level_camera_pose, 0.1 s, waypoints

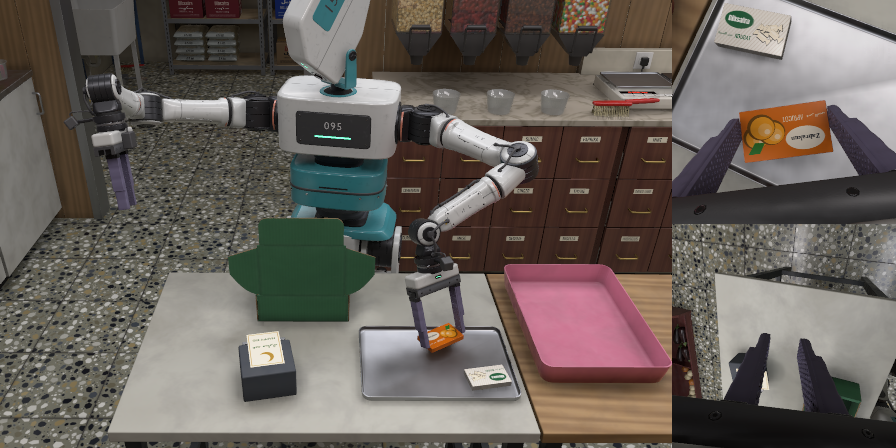R -475 707 1316, 13 95 -27, 4 27 96, 32. L 266 1019 1229, 20 92 -33, -85 0 -52, 99. Base. Camera 1072, 0 50 87, 100 -1 0
R381677579513595473504527596032 L566755557520592467415500448099 B500500500

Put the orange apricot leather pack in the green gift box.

R381677579513595472504527596032 L566749557520592467414501449098
